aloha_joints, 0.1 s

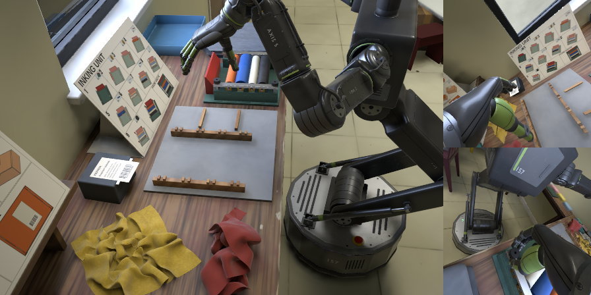R joints 97 40 -91 100 132 -85 -80, 369 -102 92, 1 0 -100, -77 64 -1, 20, tips 15 29 125, 24 64 125, 7 63 126, -10 41 66, -22 39 59. L joints 126 75 -76 97 83 -107 31, 401 447 329, 1 0 -100, -97 -25 -1, 96, tips 15 12 123, 21 -106 124, 4 -106 125, -13 -107 122, -28 -104 102. Torso joints 283. Base. Camera 54 1219 829, 29 -68 -67, -93 -36 -5
[2.206, 1.307, -1.320, 1.686, 1.448, -1.873, 0.544, 1.00, 0.015, 0.012, 0.123, 0.021, -0.106, 0.124, 0.004, -0.106, 0.125, -0.013, -0.107, 0.122, -0.028, -0.104, 0.102, 1.699, 0.691, -1.590, 1.753, 2.304, -1.485, -1.403, 0.21, 0.015, 0.029, 0.125, 0.024, 0.064, 0.125, 0.007, 0.063, 0.126, -0.010, 0.041, 0.066, -0.022, 0.039, 0.059, 0.283, 0.000, 0.000, 0.000]

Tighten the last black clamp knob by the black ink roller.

[2.198, 1.318, -1.323, 1.702, 1.449, -1.863, 0.549, 1.00, 0.015, 0.012, 0.123, 0.021, -0.106, 0.124, 0.004, -0.106, 0.125, -0.013, -0.107, 0.122, -0.028, -0.104, 0.102, 1.701, 0.814, -1.602, 1.883, 2.230, -1.264, -1.096, 0.05, 0.016, 0.035, 0.123, 0.024, 0.063, 0.125, 0.006, 0.060, 0.124, -0.010, 0.041, 0.065, -0.021, 0.039, 0.058, 0.288, 0.000, 0.000, 0.000]
